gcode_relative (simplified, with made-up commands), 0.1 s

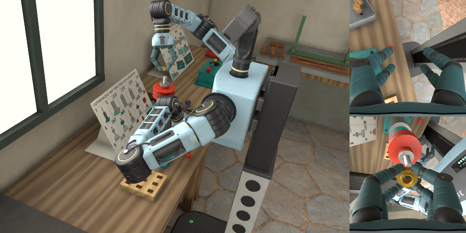R 346 -14 443, -26 22 -94, -91 -38 16, 11, tips 20 -13 129, 19 13 129, -19 13 129, -19 -14 130. L 194 -9 184, -36 -51 -78, -93 26 25, 52, tips 19 34 131, 19 -34 131, -19 -34 131, -19 34 131. Base. Camera -81 1073 954, 26 -80 -53, -92 -37 11

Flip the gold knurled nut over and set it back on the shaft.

T1 G91 G1 X3.9 Y0.7 Z1.8 A5.3 B3.9 C-6.8 S0.0
T2 G91 G1 X7.6 Y12.4 Z18.5 A-1.7 B1.7 C0.6 S51.8
